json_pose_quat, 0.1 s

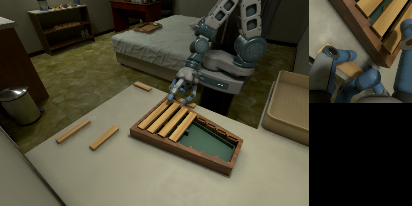R 426 -7 22, 57 4 -82, 7 -100 0, 29, tips 0 -24 157, 107 0 151, 0 24 158, 23 0 98. Base. Camera 973 308 507, -59 -51 -63, -64 76 -1
{"arm": {"position": [0.426, -0.007, 0.022], "rotation": [0.009, -0.953, -0.033, -0.300], "gripper": 0.029, "thumb": [0.000, -0.024, 0.157], "index": [0.107, 0.000, 0.151], "middle": [0.000, 0.024, 0.158], "ring": [0.023, 0.000, 0.098]}, "base": [0.000, 0.000, 0.000]}

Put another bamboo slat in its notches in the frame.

{"arm": {"position": [0.415, -0.007, 0.022], "rotation": [0.008, -0.953, -0.029, -0.300], "thumb": [0.000, -0.024, 0.158], "index": [0.106, 0.000, 0.151]}}
